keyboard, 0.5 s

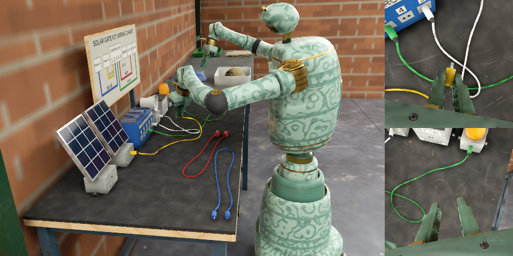R 48 383 1956, -38 92 -13, -31 0 95, 28. L -83 519 1519, -22 94 28, 79 0 62, 13. Base. Camera 1465, -1 36 93, 100 4 0

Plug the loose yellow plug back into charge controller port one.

L> a80 f25 s94 q35 x7
